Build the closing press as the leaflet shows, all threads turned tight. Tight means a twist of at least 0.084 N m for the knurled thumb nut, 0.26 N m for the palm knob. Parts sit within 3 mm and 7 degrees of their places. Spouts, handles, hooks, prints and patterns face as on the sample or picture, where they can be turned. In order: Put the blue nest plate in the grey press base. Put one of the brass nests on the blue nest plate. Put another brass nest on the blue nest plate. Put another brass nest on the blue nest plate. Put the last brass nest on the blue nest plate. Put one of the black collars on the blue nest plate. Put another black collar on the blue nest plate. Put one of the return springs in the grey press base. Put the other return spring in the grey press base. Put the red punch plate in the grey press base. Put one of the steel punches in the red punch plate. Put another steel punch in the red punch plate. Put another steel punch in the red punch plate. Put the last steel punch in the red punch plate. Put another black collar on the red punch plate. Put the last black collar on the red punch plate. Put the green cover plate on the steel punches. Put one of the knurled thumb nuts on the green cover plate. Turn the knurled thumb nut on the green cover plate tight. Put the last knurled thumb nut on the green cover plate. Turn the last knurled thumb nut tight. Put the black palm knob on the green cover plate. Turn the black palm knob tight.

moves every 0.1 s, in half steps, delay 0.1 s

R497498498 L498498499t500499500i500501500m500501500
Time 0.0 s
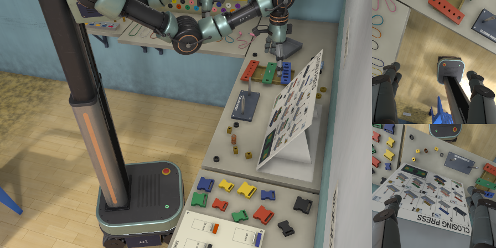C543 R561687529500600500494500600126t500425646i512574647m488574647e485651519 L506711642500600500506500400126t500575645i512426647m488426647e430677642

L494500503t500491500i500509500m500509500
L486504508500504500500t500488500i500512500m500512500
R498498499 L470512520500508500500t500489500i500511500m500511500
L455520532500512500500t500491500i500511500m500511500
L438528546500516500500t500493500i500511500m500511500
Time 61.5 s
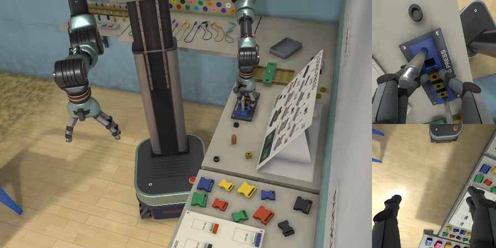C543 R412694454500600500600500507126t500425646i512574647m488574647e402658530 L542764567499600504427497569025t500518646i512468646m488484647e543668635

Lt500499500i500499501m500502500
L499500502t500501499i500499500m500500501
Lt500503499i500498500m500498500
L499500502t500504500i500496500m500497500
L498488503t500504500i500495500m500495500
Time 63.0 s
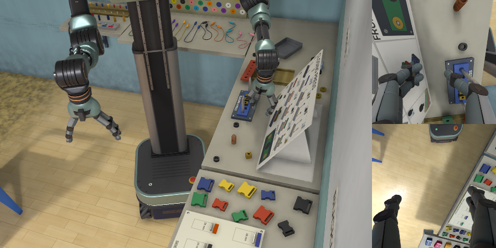C543 R412694454500600500600500507126t500425646i512574647m488574647e402658530 L555752538498600502413497549041t500529646i512470647m488472647e553669616

L470506390497478496500
L461510396497478496500
L455512395497478498500
L451516402498478499500
L452518414499480497500
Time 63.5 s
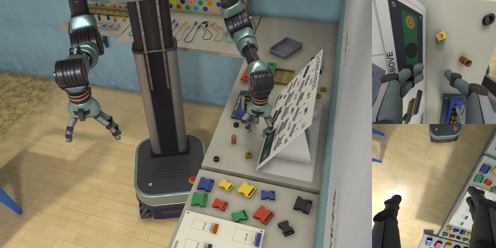C543 R412694454500600500600500507126t500425646i512574647m488574647e402658530 L546755509499600501405499530040t500529646i512472647m488472647e535681589

L456522430497484496500
L463524447497488498500
L477522471498490499500
L489516487
L497508496
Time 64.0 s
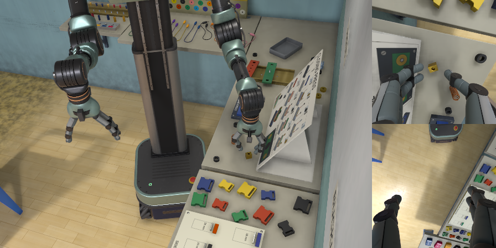C543 R412694454500600500600500507126t500425646i512574647m488574647e402659530 L537761495500600501402500518040t500529646i512472647m488472647e523681571

hold
L499498502
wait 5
L501504503500498500500
L501512503
L501522503
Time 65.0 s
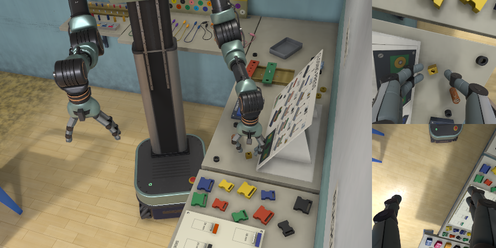C543 R412694454500600500600500507126t500425646i512574647m488574647e402658530 L537762494500600500402500518040t500529646i512472647m488472647e523680569

L499526502
L499522502
L499512502
L499504502
hold
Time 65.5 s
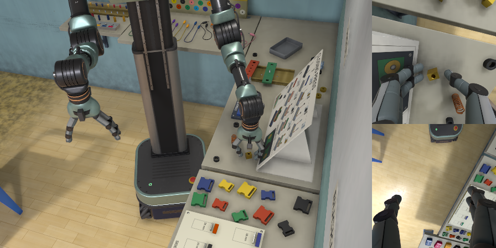C543 R412694454500600500600500507126t500425646i512574647m488574647e402658530 L537768494500600500401500517040t500529646i512472647m488472647e522679567

hold
hold
Lt500487500i500495500m500514500
hold
Lt500488499i500496500m500512499
hold
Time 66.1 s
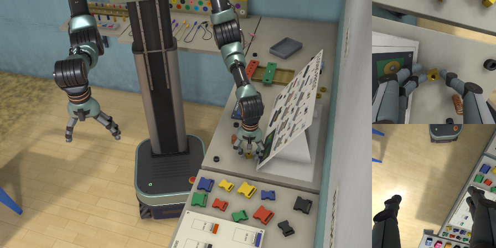C543 R412694454500600500600500507126t500425646i512574647m488574647e402659530 L537768494500600500401500517026t500519646i512468647m488482647e522679567

Lt500496499i500498500m500504499
Lt500495499i500499500m500506499
Lt500494499m500508498
Lt500493498m500510497
Lt500493497m500512495
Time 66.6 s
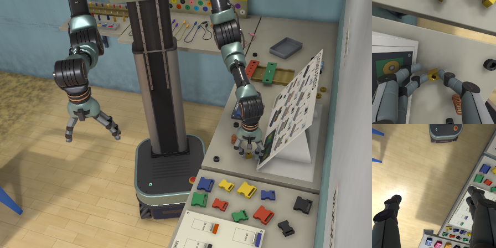C543 R412694454500600500600500507126t500425646i512574647m488574647e402658530 L537768494500600500401500517024t500516646i512467647m488483648e522679567

Lt500493497m500514494
hold
hold
L498486503
L502470508500502500500
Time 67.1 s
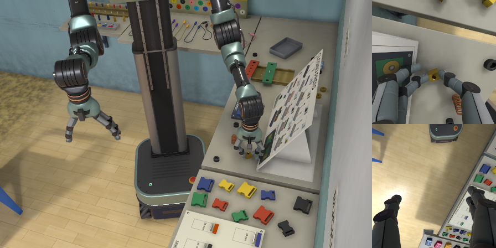C543 R412694454500600500600500507126t500425646i512574647m488574647e402658530 L537768494500600500401500517023t500517646i512467647m488484647e522679567

L512452523500508500500
L524442543500514500500
L536444570500518500500
L541454587500518500500
L541464600500520500500
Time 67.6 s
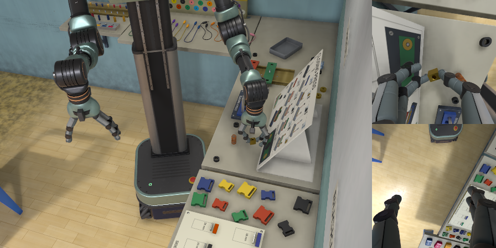C543 R412694454500600500600500507126t500425646i512574647m488574647e402659530 L543756505501600500404501527023t500517646i512467647m488484647e528682579

L537472603500520500500
L531478609500522500500
L525482608500520500500
L514488611502520501500
L501492610502520501500
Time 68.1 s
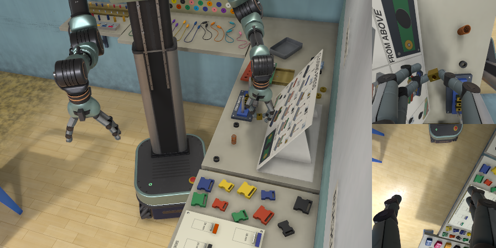C543 R412694454500600500600500507126t500425646i512574647m488574647e402658530 L552750532501600499410501545023t500517646i512467647m488484647e546676608

L484500608500520500500
L470506604500520500500
L454514591502520501500
L444522572502518501500
L443528553500516500500
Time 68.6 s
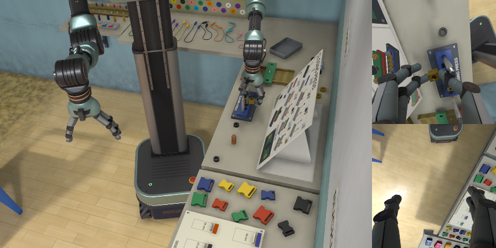C543 R412694454500600500600500507126t500425646i512574647m488574647e402658530 L545752558500600500420500560023t500517646i512467647m488484647e554663630

L453530531500512500500
L471526516500508500500
L487520507502504501500
L496510503t500499500i500501500m500501500
Lt500498499i500503500m500502500
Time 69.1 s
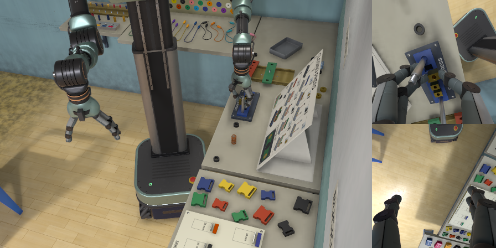C543 R412694454500600500600500507126t500425646i512574647m488574647e402658530 L537759563500600500425500566025t500517646i512465647m488484647e541668636

Lt500497499i500505500m500503500
Lt500495498i500507499m500506498
Lt500494498i500508499m500508497
Li500509499m500511496
hold
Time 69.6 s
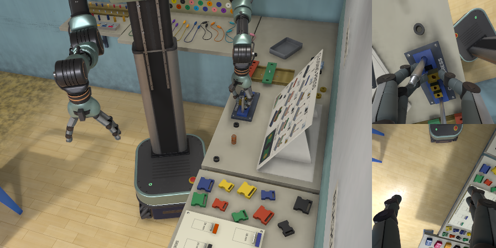C543 R412694454500600500600500507126t500425646i512574647m488574647e402658530 L537759563500600500425500566024t500516646i512466647m488483647e541668636

hold
hold
L502500497499502497500
L508502490
L509506489500502496500
L507508492500502496500
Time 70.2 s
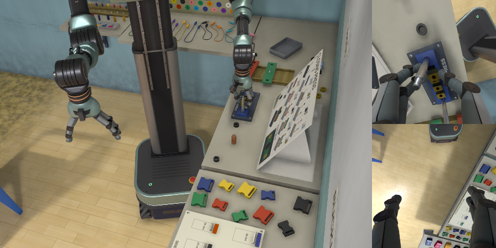C543 R412694454500600500600500507126t500425646i512574647m488574647e402658530 L538760562501600500426501567021t500516646i512472646m488484647e541669635

L502508497500502496500t500499500i500493501m500503499
L500508500t500498500i500493501m500504498
L499512502t500497499m500506497
L499514502t500495499m500508497
L499512502t500494498m500509497
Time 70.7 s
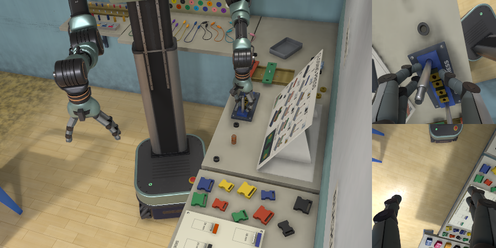C543 R412694454500600500600500507126t500425646i512574647m488574647e402658530 L539763561504600500426503568024t500517646i512468647m488484647e538671634

L497508501t500493497m500510497
L497504501
L499502502t500499500m500502500
Lt500499500m500504500
Lm500506499
